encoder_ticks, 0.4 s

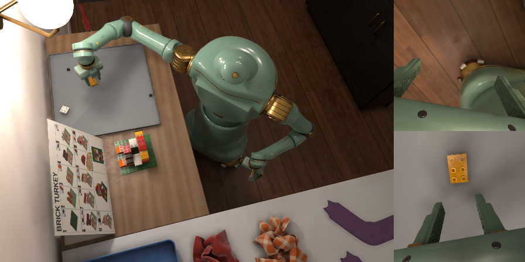R joints 119 96 -78 100 -141 140 59, 421 -566 873, 0 1 -100, -94 33 0, 46. L joints -13 38 -12 129 53 -101 62, 285 292 495, 1 0 -100, -1 -100 0, 110. Torso joints 107. Base. Camera 962 141 2122, -41 -12 -90, -48 87 11
3406,3146,1160,3182,445,3638,2721,46,1905,2485,1910,3519,2653,903,2754,110,107,0,0,2048

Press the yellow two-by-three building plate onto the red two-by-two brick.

3437,3191,1111,3151,438,3608,2741,46,1904,2485,1912,3523,2655,900,2757,110,105,0,0,2048
